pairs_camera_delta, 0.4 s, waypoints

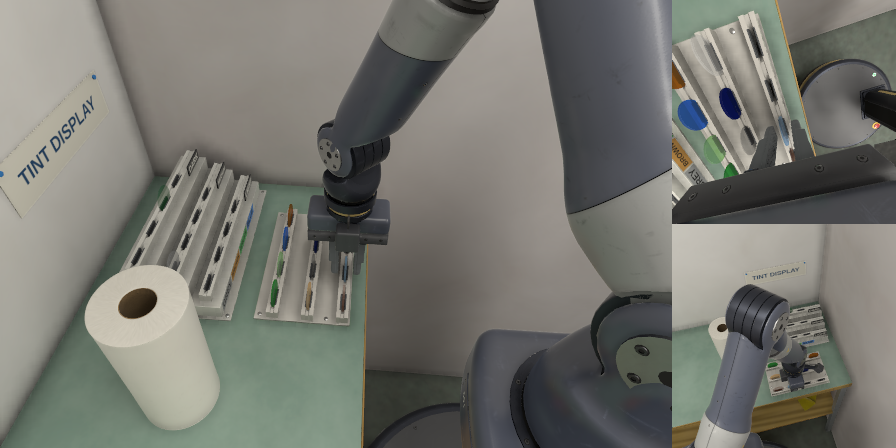R 16 63 686, -2 71 70, 100 6 -3, 23. Base. Camera 563, 3 -71 -71

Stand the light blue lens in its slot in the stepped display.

position x=+0 y=+0 z=+0 rotation rx=+0.2 ry=-0.1 rz=+0.2 grip=-23 | base forward=+1 left=+0 turn_left=+0.1
